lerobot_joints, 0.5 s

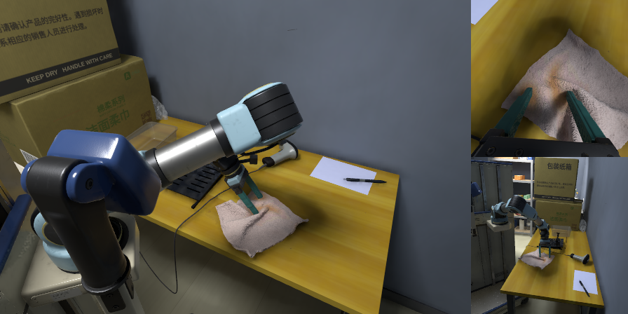R joints 97 67 57 124 72 -77 149, 357 -565 19, -27 -46 -85, -87 50 1, 67. Torso joints 644. Camera -304 -324 695, 79 -21 -57, -27 -96 -3
{"j1.pos": 96.6, "j2.pos": 67.2, "j3.pos": 56.9, "j4.pos": 124.4, "j5.pos": 72.2, "j6.pos": -77.3, "j7.pos": 149.0, "grip.pos": 84, "t1.pos": 644.0}

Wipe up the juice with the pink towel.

{"j1.pos": 103.8, "j2.pos": 67.0, "j3.pos": 55.0, "j4.pos": 118.4, "j5.pos": 69.5, "j6.pos": -71.5, "j7.pos": 138.4, "grip.pos": 84, "t1.pos": 644.9}
